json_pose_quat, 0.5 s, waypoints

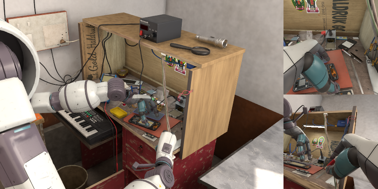R 668 -167 831, 61 61 -50, 57 11 82, 0, tips 22 43 153, 24 70 155, 9 56 79. L 747 4 821, 18 -47 -86, -94 -35 -1, 53, tips 21 -8 153, 21 -110 155, 8 -54 93. Base. Camera -74 -853 1592, 58 66 -47, 76 -65 3
{"right": {"position": [0.668, -0.167, 0.831], "rotation": [0.113, 0.458, 0.736, 0.485], "gripper": 0.000, "thumb": [0.022, 0.043, 0.153], "index": [0.024, 0.070, 0.155], "middle": [0.009, 0.056, 0.079]}, "left": {"position": [0.747, 0.004, 0.821], "rotation": [0.147, 0.791, -0.552, 0.217], "gripper": 0.053, "thumb": [0.021, -0.008, 0.153], "index": [0.021, -0.110, 0.155], "middle": [0.008, -0.054, 0.093]}, "base": [0.000, 0.000, 0.000]}

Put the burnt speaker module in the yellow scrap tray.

{"right": {"thumb": [0.023, 0.053, 0.150], "index": [0.025, 0.062, 0.152]}, "left": {"position": [0.763, 0.005, 0.806], "rotation": [0.146, 0.792, -0.552, 0.217], "gripper": 0.027, "thumb": [0.021, -0.027, 0.153], "index": [0.022, -0.089, 0.154]}}
